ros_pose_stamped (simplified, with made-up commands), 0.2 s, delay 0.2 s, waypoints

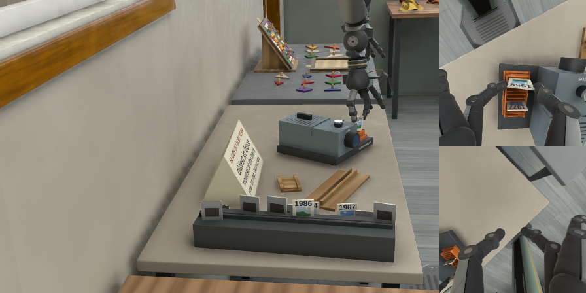R 350 -412 192, 0 0 -100, -72 -70 0, 27, tips 0 -23 145, 23 99 132, 0 21 147, -23 103 129. L 353 -35 105, -9 17 -98, 51 85 10, 44, tips 0 46 145, 23 -103 128, 0 -16 146, -23 -103 128. Base. Camera 428 1895 702, 19 -92 -34, -98 -18 -6
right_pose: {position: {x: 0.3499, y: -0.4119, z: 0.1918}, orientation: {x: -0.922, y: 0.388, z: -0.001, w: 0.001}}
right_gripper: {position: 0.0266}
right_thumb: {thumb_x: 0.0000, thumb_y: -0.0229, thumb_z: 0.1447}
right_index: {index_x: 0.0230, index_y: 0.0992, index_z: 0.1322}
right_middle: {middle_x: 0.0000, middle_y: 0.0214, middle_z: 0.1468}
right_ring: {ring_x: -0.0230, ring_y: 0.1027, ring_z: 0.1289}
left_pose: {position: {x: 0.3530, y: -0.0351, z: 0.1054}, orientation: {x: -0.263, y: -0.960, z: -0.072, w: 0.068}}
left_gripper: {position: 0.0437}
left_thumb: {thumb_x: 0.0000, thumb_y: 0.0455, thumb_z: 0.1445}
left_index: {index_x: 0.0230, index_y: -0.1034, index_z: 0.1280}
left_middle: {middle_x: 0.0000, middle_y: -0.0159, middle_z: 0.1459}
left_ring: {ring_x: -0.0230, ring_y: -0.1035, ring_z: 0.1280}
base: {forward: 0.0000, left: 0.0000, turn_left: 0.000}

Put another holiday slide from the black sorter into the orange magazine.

right_pose: {position: {x: 0.3499, y: -0.4115, z: 0.1920}, orientation: {x: -0.922, y: 0.388, z: 0.000, w: 0.003}}
right_gripper: {position: 0.0271}
right_thumb: {thumb_x: 0.0000, thumb_y: -0.0230, thumb_z: 0.1446}
right_index: {index_x: 0.0230, index_y: 0.1008, index_z: 0.1303}
right_middle: {middle_x: 0.0000, middle_y: 0.0223, middle_z: 0.1467}
left_pose: {position: {x: 0.3552, y: -0.0329, z: 0.0958}, orientation: {x: -0.268, y: -0.960, z: -0.021, w: 0.079}}
left_gripper: {position: 0.0296}
left_thumb: {thumb_x: 0.0000, thumb_y: 0.0392, thumb_z: 0.1444}
left_index: {index_x: 0.0230, index_y: -0.1039, index_z: 0.1279}
left_middle: {middle_x: 0.0000, middle_y: -0.0096, middle_z: 0.1445}
left_ring: {ring_x: -0.0230, ring_y: -0.1035, ring_z: 0.1279}
base: {forward: 0.0008, left: 0.0002, turn_left: 0.000}
